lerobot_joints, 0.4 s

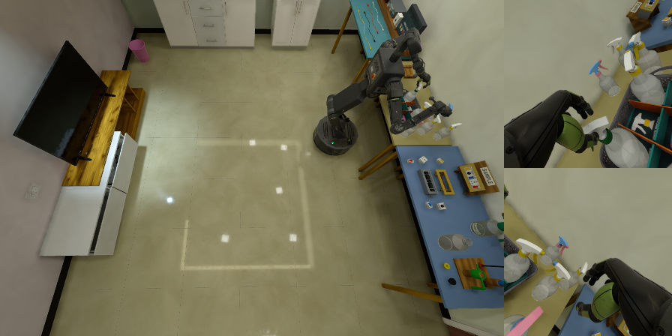R joints 13 67 9 122 67 -69 9, 463 -354 1097, 30 0 -95, 90 32 29, 41, tips 15 19 124, 24 75 126, 6 75 125, -10 40 66, -21 39 60. L joints 86 43 -100 120 29 -56 70, 500 68 987, 28 -7 -96, -85 45 -28, 34, tips 15 -22 124, 24 -71 125, 6 -71 125, -10 -41 63, -22 -40 57. Torso joints 460. Base. Camera -1014 -1508 2482, -1 38 -93, 100 7 2
{"right_j1.pos": 13.5, "right_j2.pos": 67.3, "right_j3.pos": 9.4, "right_j4.pos": 122.4, "right_j5.pos": 67.2, "right_j6.pos": -69.2, "right_j7.pos": 8.9, "right_grip.pos": 43, "right_thumb_x.pos": 15.0, "right_thumb_y.pos": 18.7, "right_thumb_z.pos": 124.4, "right_index_x.pos": 23.7, "right_index_y.pos": 74.6, "right_index_z.pos": 125.5, "right_middle_x.pos": 6.0, "right_middle_y.pos": 75.4, "right_middle_z.pos": 125.4, "right_ring_x.pos": -10.3, "right_ring_y.pos": 39.9, "right_ring_z.pos": 66.1, "right_little_x.pos": -21.3, "right_little_y.pos": 38.8, "right_little_z.pos": 59.5, "left_j1.pos": 86.0, "left_j2.pos": 43.0, "left_j3.pos": -100.0, "left_j4.pos": 120.3, "left_j5.pos": 29.2, "left_j6.pos": -55.9, "left_j7.pos": 70.4, "left_grip.pos": 35, "left_thumb_x.pos": 15.0, "left_thumb_y.pos": -22.4, "left_thumb_z.pos": 124.4, "left_index_x.pos": 23.6, "left_index_y.pos": -70.6, "left_index_z.pos": 125.3, "left_middle_x.pos": 5.9, "left_middle_y.pos": -71.3, "left_middle_z.pos": 125.4, "left_ring_x.pos": -9.6, "left_ring_y.pos": -41.0, "left_ring_z.pos": 62.8, "left_little_x.pos": -21.9, "left_little_y.pos": -40.0, "left_little_z.pos": 57.4, "t1.pos": 460.2, "forward.pos": 0.0, "left.pos": 0.0, "turn_left.pos": 0.0}

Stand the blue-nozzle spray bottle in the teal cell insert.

{"right_j1.pos": 30.3, "right_j2.pos": 53.4, "right_j3.pos": -14.9, "right_j4.pos": 115.6, "right_j5.pos": 44.5, "right_j6.pos": -69.0, "right_j7.pos": 15.9, "right_grip.pos": 44, "right_thumb_x.pos": 15.1, "right_thumb_y.pos": 18.2, "right_thumb_z.pos": 124.4, "right_index_x.pos": 23.6, "right_index_y.pos": 74.7, "right_index_z.pos": 125.5, "right_middle_x.pos": 6.0, "right_middle_y.pos": 75.6, "right_middle_z.pos": 125.4, "right_ring_x.pos": -10.3, "right_ring_y.pos": 39.9, "right_ring_z.pos": 66.1, "right_little_x.pos": -21.3, "right_little_y.pos": 38.8, "right_little_z.pos": 59.5, "left_j1.pos": 91.8, "left_j2.pos": 57.5, "left_j3.pos": -99.8, "left_j4.pos": 129.4, "left_j5.pos": 34.8, "left_j6.pos": -54.3, "left_j7.pos": 63.2, "left_grip.pos": 43, "left_thumb_x.pos": 14.9, "left_thumb_y.pos": -18.1, "left_thumb_z.pos": 124.4, "left_index_x.pos": 23.6, "left_index_y.pos": -74.7, "left_index_z.pos": 125.3, "left_middle_x.pos": 5.9, "left_middle_y.pos": -75.3, "left_middle_z.pos": 125.4, "left_ring_x.pos": -9.6, "left_ring_y.pos": -40.0, "left_ring_z.pos": 65.8, "left_little_x.pos": -20.8, "left_little_y.pos": -39.7, "left_little_z.pos": 59.1, "t1.pos": 459.9, "forward.pos": 0.0, "left.pos": 0.0, "turn_left.pos": 0.0}
